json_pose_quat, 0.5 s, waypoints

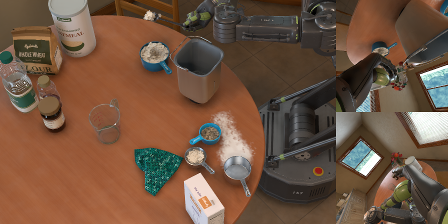R 411 -121 578, 14 97 -18, 99 -15 -7, 96, tips 15 -12 123, 21 106 124, 4 106 125, -13 107 122, -28 104 102. L 519 55 240, 76 63 14, -21 3 98, 0, tips 15 -40 123, 24 -52 124, 5 -53 123, -10 -43 56, -22 -42 50. Camera 306 1523 1734, 12 -58 -81, -99 -13 -6
{"right": {"position": [0.411, -0.121, 0.578], "rotation": [0.435, -0.597, -0.485, -0.468], "gripper": 0.096, "thumb": [0.015, -0.012, 0.123], "index": [0.021, 0.106, 0.124], "middle": [0.004, 0.106, 0.125], "ring": [-0.013, 0.107, 0.122], "little": [-0.028, 0.104, 0.102]}, "left": {"position": [0.519, 0.055, 0.240], "rotation": [0.373, 0.231, 0.614, 0.656], "gripper": 0.000, "thumb": [0.015, -0.040, 0.123], "index": [0.024, -0.052, 0.124], "middle": [0.005, -0.053, 0.123], "ring": [-0.010, -0.043, 0.056], "little": [-0.022, -0.042, 0.050]}}

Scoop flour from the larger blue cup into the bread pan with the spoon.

{"right": {"position": [0.410, -0.120, 0.578], "rotation": [0.434, -0.597, -0.486, -0.468]}, "left": {"position": [0.531, 0.098, 0.301], "rotation": [0.455, 0.312, 0.581, 0.598], "thumb": [0.016, -0.052, 0.119], "index": [0.023, -0.048, 0.123], "middle": [0.005, -0.046, 0.120], "ring": [-0.011, -0.043, 0.056], "little": [-0.021, -0.042, 0.050]}}
